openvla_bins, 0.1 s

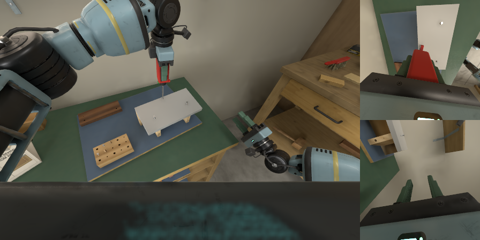R 249 -11 570, -51 -77 39, 9 -50 -86, 40. L -67 -182 521, -11 50 86, 28 84 -46, 42. Base. Head 0 50. Camera 583, 0 -64 -77

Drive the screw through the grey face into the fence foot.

128 128 128 128 128 128 92 128 128 128 128 128 128 74 128 128 128 128 128
